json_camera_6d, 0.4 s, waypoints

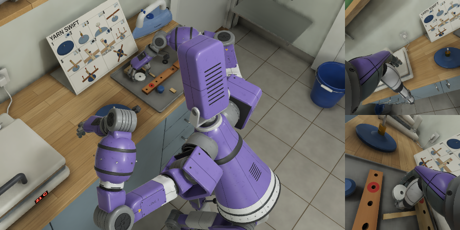R -159 -187 1938, -8 60 80, -91 29 -30, 48, tips 15 14 125, 24 76 126, 6 77 125, -10 40 66. L -244 77 1335, -8 60 80, 86 44 -25, 96, tips 15 12 123, 21 -106 124, 4 -106 125, -13 -107 122. Base. Camera 1465, 8 -60 -80
{"right": {"position": [-0.159, -0.187, 1.938], "rotation": [0.410, 0.749, -0.520, -0.909, 0.288, -0.302], "gripper": 0.048, "thumb": [0.015, 0.014, 0.125], "index": [0.024, 0.076, 0.126], "middle": [0.006, 0.077, 0.125], "ring": [-0.010, 0.040, 0.066]}, "left": {"position": [-0.244, 0.077, 1.335], "rotation": [0.499, -0.669, 0.551, 0.863, 0.440, -0.246], "gripper": 0.096, "thumb": [0.015, 0.012, 0.123], "index": [0.021, -0.106, 0.124], "middle": [0.004, -0.106, 0.125], "ring": [-0.013, -0.107, 0.122]}, "base": [0.000, 0.000, 0.000]}

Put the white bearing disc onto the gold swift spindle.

{"right": {"position": [-0.159, -0.187, 1.938], "rotation": [0.409, 0.748, -0.523, -0.909, 0.285, -0.304], "gripper": 0.029, "thumb": [0.016, 0.034, 0.121], "index": [0.023, 0.067, 0.124], "middle": [0.006, 0.066, 0.123], "ring": [-0.010, 0.041, 0.061]}, "left": {"position": [-0.244, 0.077, 1.335], "rotation": [0.498, -0.669, 0.551, 0.863, 0.440, -0.246], "gripper": 0.096, "thumb": [0.015, 0.012, 0.123], "index": [0.021, -0.106, 0.124], "middle": [0.004, -0.106, 0.125], "ring": [-0.013, -0.107, 0.122]}, "base": [0.000, 0.000, 0.000]}
